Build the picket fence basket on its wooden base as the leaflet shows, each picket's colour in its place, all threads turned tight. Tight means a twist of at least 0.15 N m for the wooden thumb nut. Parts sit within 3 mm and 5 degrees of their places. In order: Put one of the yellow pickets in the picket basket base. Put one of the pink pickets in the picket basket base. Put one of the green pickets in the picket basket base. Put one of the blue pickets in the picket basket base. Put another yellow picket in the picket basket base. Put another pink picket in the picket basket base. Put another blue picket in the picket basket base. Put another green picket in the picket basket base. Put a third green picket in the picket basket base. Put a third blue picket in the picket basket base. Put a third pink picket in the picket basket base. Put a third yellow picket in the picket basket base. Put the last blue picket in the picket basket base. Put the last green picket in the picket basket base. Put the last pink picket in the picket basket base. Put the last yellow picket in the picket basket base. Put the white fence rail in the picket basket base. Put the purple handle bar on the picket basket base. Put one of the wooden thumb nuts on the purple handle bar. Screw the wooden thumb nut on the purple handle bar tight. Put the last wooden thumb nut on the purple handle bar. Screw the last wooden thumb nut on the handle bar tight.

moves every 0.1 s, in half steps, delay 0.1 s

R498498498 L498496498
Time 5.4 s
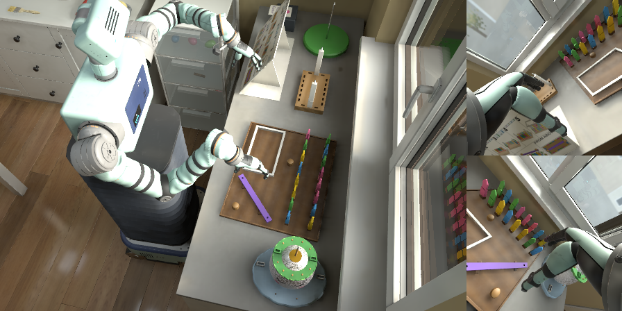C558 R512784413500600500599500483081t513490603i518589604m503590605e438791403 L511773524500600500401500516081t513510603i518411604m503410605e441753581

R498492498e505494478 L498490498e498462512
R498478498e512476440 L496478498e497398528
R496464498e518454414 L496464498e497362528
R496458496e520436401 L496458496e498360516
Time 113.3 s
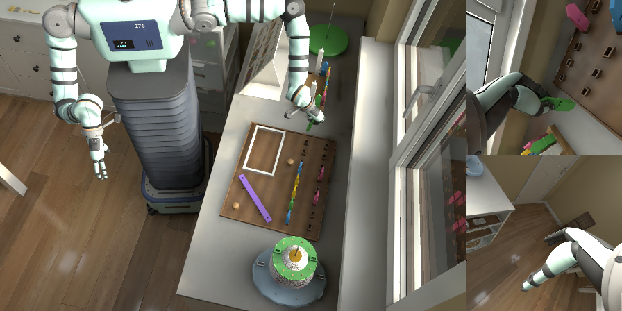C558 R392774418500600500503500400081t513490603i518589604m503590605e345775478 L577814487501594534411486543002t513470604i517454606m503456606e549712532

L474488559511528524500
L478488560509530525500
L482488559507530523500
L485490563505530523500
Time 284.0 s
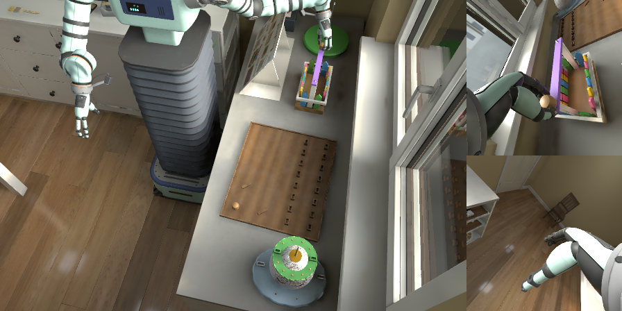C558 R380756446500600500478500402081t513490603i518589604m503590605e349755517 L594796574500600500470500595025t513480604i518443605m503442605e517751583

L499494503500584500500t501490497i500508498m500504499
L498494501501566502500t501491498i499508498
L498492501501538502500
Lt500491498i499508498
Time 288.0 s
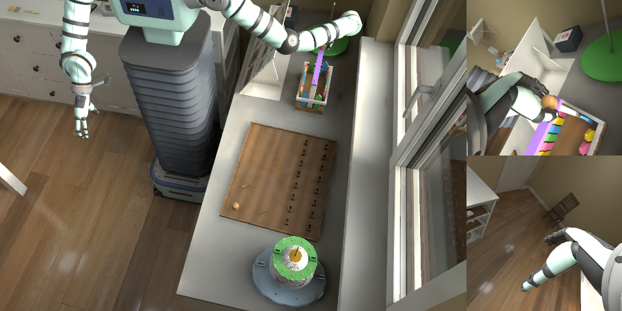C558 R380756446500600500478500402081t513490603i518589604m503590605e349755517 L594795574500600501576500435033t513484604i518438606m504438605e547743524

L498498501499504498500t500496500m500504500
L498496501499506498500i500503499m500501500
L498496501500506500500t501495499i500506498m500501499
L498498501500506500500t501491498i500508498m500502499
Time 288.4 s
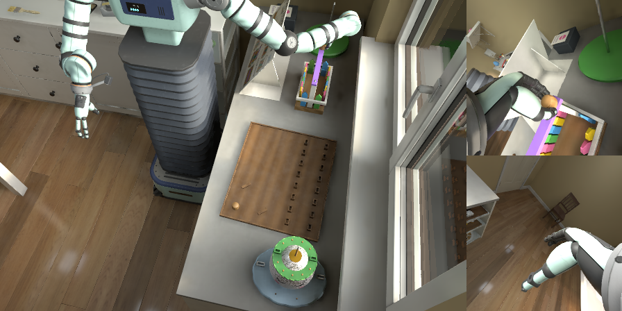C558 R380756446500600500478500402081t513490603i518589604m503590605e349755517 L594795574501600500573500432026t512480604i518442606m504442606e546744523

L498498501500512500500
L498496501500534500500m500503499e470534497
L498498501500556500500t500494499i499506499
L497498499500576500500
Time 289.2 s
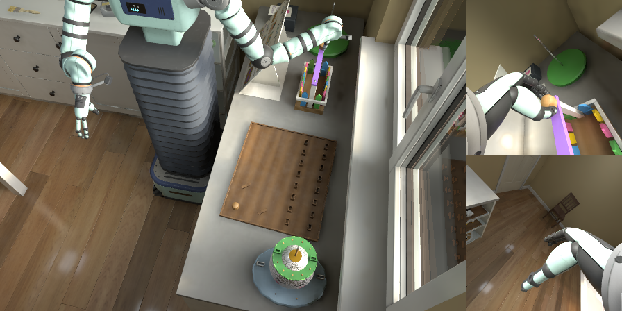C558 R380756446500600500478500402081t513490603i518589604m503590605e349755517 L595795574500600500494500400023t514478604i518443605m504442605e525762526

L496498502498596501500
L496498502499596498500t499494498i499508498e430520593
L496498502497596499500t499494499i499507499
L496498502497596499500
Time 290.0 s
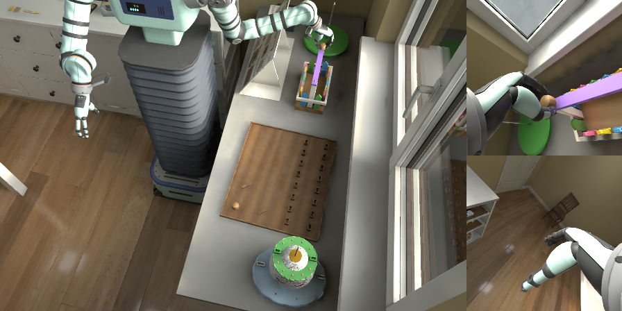C558 R380756446500600500478500402081t513490603i518589604m503590605e349755517 L594795573500600501401500488023t512478604i518444605m503442605e500766565

L497496504496596502500m500503500
L497498504496596502500t500496500e542456553
L498498505498596501500t501497500i499504499m501502500
L500496504497596499500t501498500i500503499e569456526
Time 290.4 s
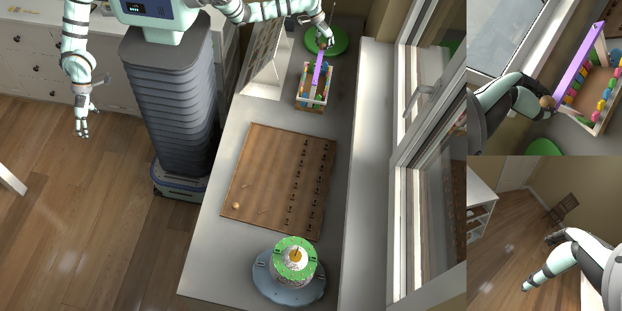C558 R380756446500600500478500402081t513490603i518589604m503590605e349755517 L594796573499600501424499565024t512479604i518444606m503442606e505757580

L500496504498596501500t500498499i500502499
L499496503500596500500t499499499m500501499
L499494503500594500500t499499500i500501500
L501494502500584500500t499497500i500502500
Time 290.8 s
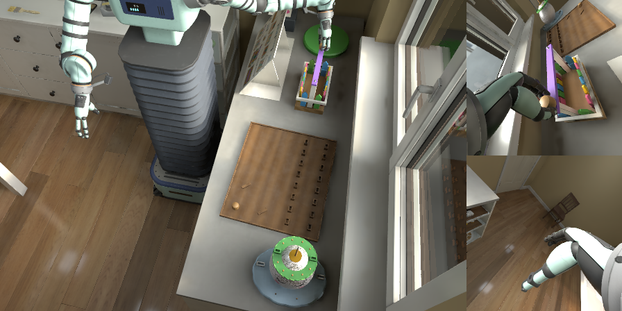C558 R380756446500600500478500402081t513490603i518589604m503590605e349755517 L593796574500600500488500599025t513480604i518444605m504442605e521747584

L501492502501566502500t500492498i499505499m500503499
L498492501501538502500t500490497i499507498
Lt500493499i499506499
Lt500495499i500505499
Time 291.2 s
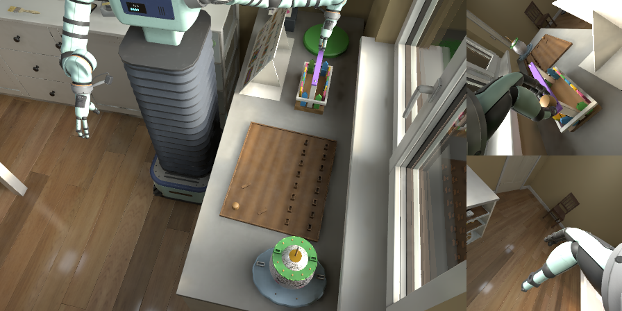C558 R380756446500600500478500402081t513490603i518589604m503590605e349755517 L594796574500600499529501596023t513479604i518443605m504443605e534738581

L498494501t500494499
Lt499495499m500501500
Lt499497499i500504499
Lt499498500i500503500m500501500
L497494499500496500500t500499500i500501500m500501500
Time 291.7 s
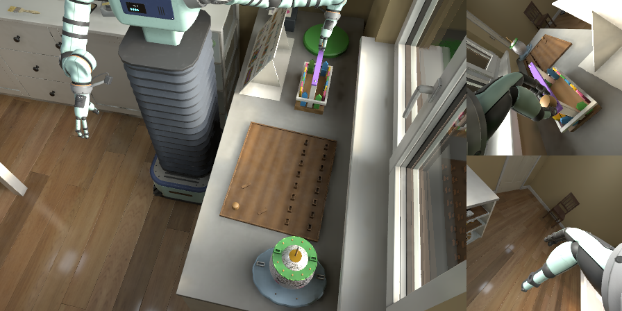C558 R380756446500600500478500402081t513490603i518589604m503590605e349755517 L594796574500600500529500596024t513479604i518443606m503442605e535738581

L497494499500490500500t501500500i500499500m500500499e491510500
L498496501500468500500t500501500m500499500e472522507
L497498499500444500500t500502500i500498500m500498500
L496498497500424500500t500503500i500498500m500497500
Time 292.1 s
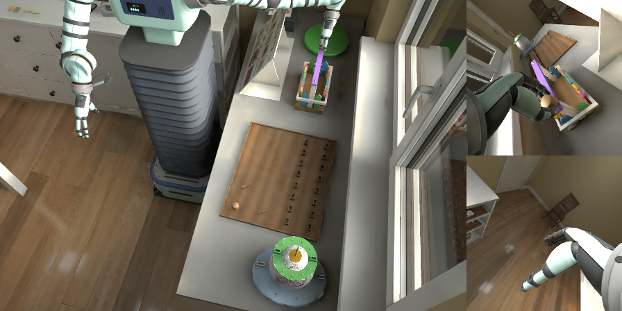C558 R380756446500600500478500402081t513490603i518589604m503590605e349755517 L594795574499600500516500599026t513480605i518441606m503442605e532740582

L496496497500410500500t500505500i500494500m500495500e418548510
L497496499499406498500t500504500i500495499m500496500
L497498499499404498500i500497499
L498498496499404498500t500501500e428546478
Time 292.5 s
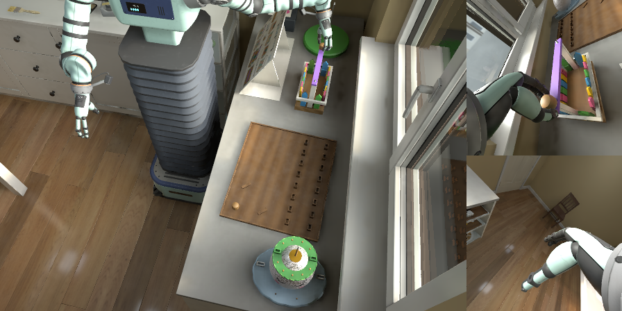C558 R380756446500600500478500402081t513490603i518589604m503590605e349755517 L594795574499600500454499589035t513484605i518437606m503437605e515750585

L498498496501404497500
L498498496502404499500e450542453
L500498496500404500500
L501496497499402498500e484542428
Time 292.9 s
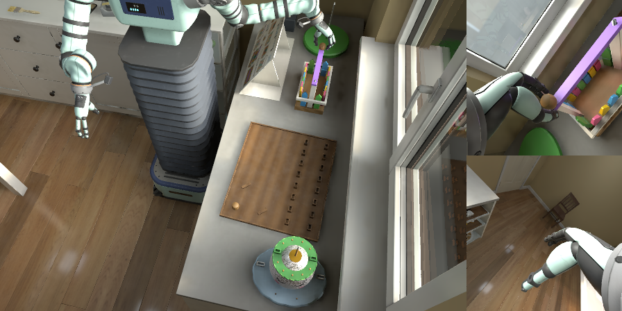C558 R380756446500600500478500402081t513490603i518589604m503590605e349755517 L594795574499600500410499543037t512485605i518436605m503436605e501759578

L499498498502402499500
L499498498503404501500
L501498497503404501500
L501498497503402501500
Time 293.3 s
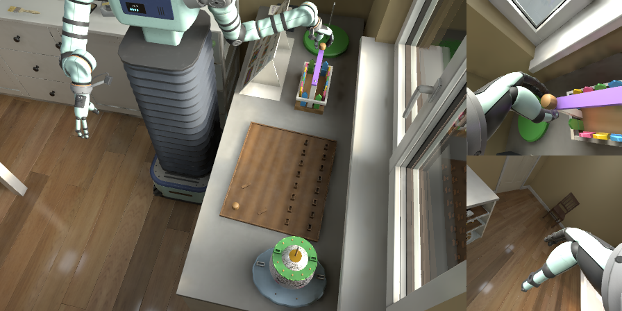C558 R380756446500600500478500402081t513490603i518589604m503590605e349755517 L594795574500600498407499462037t512485605i518436605m503436605e501767561

L499498498503402501500
L500496500503404501500
L500496500504404503500
L499496498504402503500
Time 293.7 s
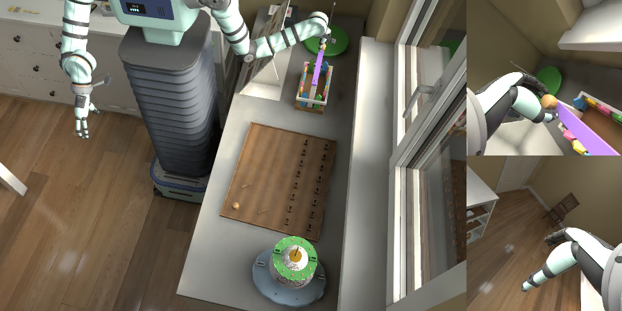C558 R380756446500600500478500402081t513490603i518589604m503590605e349755517 L594795574501600498449499414037t512485605i518436605m503436605e513768539

L499496498503404501500
L497496499503404501500
L498496501501406502500
L498496501501418502500
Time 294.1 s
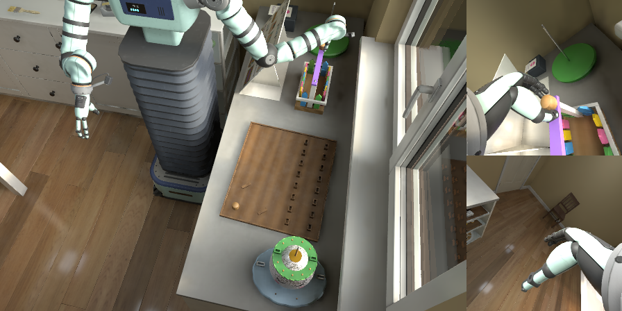C558 R380756446500600500478500402081t513490603i518589604m503590605e349755517 L594796574501600499521499402037t512485605i518436605m503436605e531757524

L499494498501434502500
L499494498501462502500
hold
L497496499
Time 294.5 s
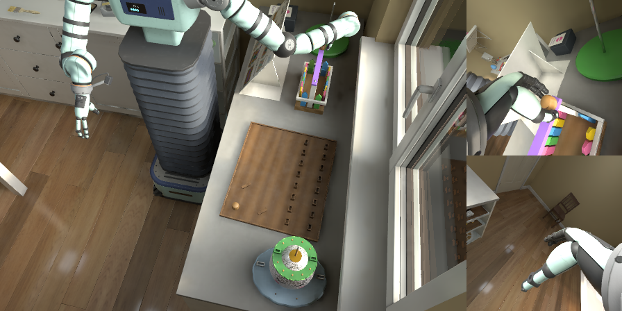C558 R380756446500600500478500402081t513490603i518589604m503590605e349755517 L595795574501600500572500430037t512485605i518436605m503436605e545745524

hold
hold
hold
L498498501500502500500t500495500i500505500m500505500
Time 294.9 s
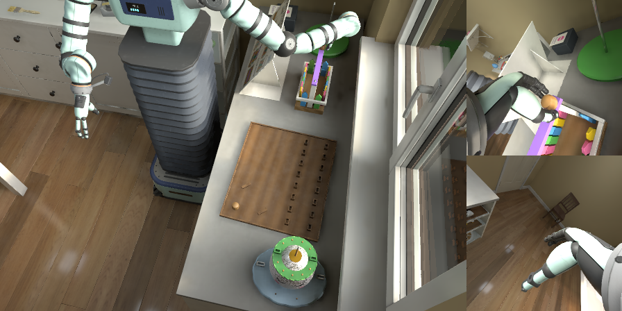C558 R380756446500600500478500402081t513490603i518589604m503590605e349755517 L594795574500600500572500430037t512485605i518436605m503436605e545745524

L498498501500504500500
L498496501500504500500t500495500m500505500
L497496499500504500500t500499500i500501500m500501500
L497498499500504500500t500495499i499503499m500502499
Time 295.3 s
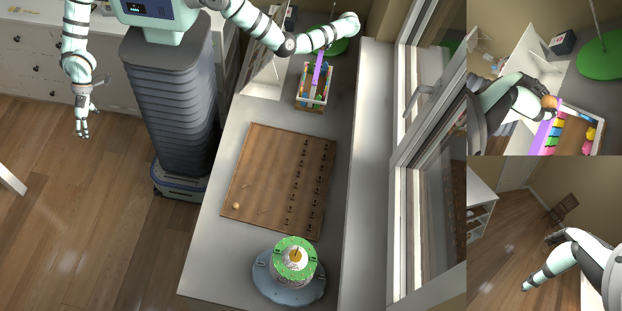C558 R380756446500600500478500402081t513490603i518589604m503590605e349755517 L594795574500600500570500429029t513481605i518440605m503440605e544745523

L498498501500506500500t501490498i499506499m500503499
L498496501500508500500t501489498i500507499m500504499
L496496502500512500500t501490498e486516503
L496496502500532500500i500507498m500504499
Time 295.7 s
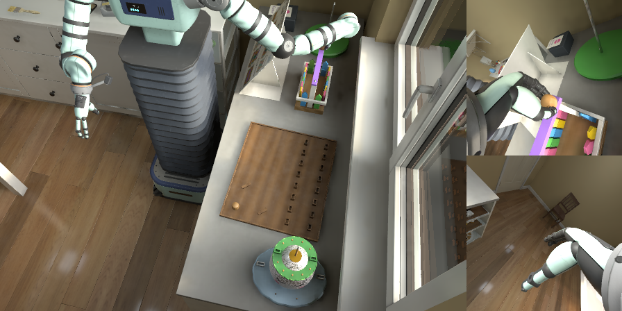C558 R380756446500600500478500402081t513490603i518589604m503590605e349755517 L594795574500600501567500426024t513478604i518442605m503443605e543747523

L498496501498558501500t500490497
L498496501497580499500t500491498i499506499
L498496501499596498500m500502499
L498498501502604499500e404566555
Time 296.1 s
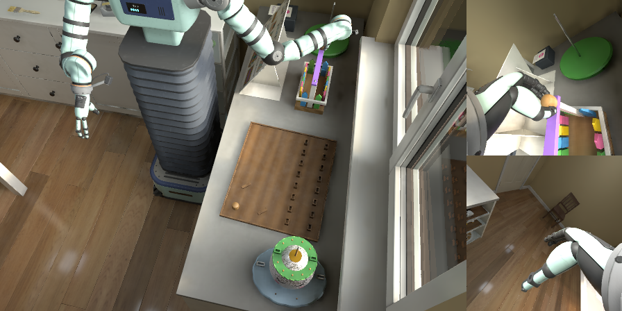C558 R380756446500600500478500402081t513490603i518589604m503590605e349755517 L594795574500600500532500405023t513478604i518442605m503443605e532757524

L498498501500604500500t500492498
L496498502497604499500t500493499i500505499e416536587
L496498502497604499500t499495499
L498498501497604499500i500504499m501502500
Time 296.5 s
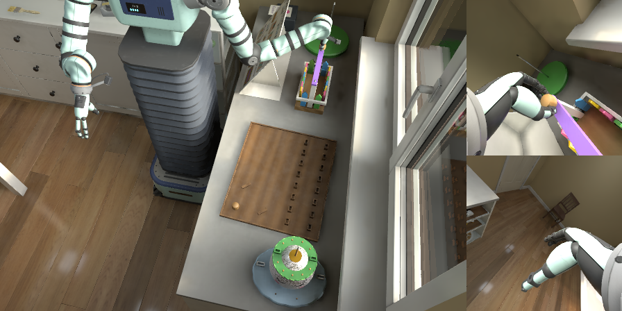C558 R380756446500600500478500402081t513490603i518589604m503590605e349755517 L594795574500600500463500407023t513478604i517441605m503443605e512768538

L498498501497604499500t499496499
L496496502497604499500
L496496502497604499500t500497499
L496498504497604499500
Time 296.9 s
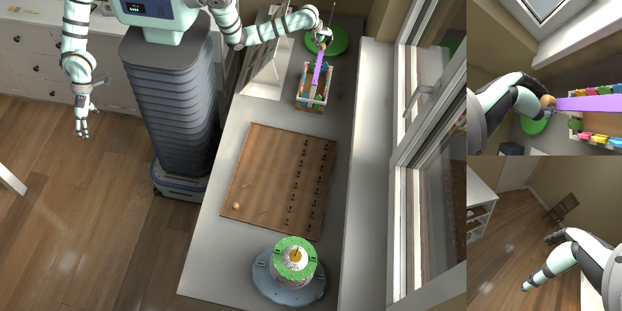C558 R380756446500600500478500402081t513490603i518589604m503590605e349755517 L594796573499600501404500472024t512478604i517442605m503442606e501767561

L496496504496602500500t501496499e513452588
L497496504496602502500t501494499i500504499m500504499
L497496504498604501500t500492498i500506498m500505498e555452551
L497496504498604501500t500491498i500506499
